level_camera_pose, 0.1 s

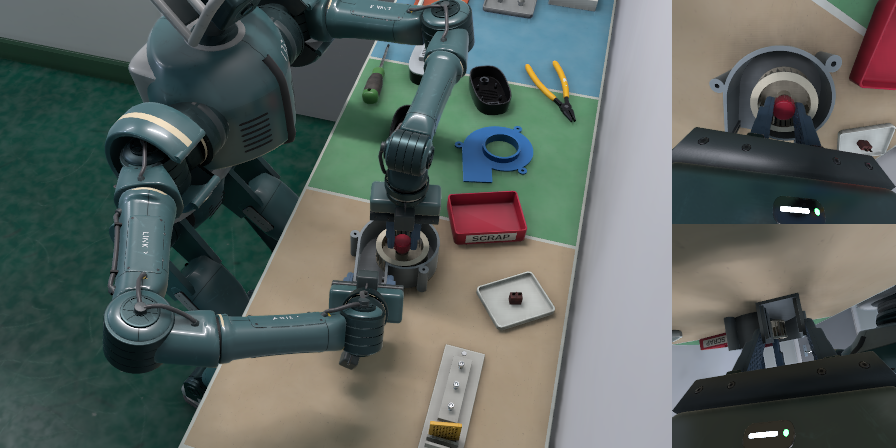R 36 1016 753, 9 57 81, -99 0 11, 55. L 94 1005 831, 0 100 0, 99 0 -10, 28. Base. Camera 1062, -2 76 65, 100 2 0
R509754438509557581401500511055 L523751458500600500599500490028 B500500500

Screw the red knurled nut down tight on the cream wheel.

R509754438509557581401500511049 L523751458500600500600500495043
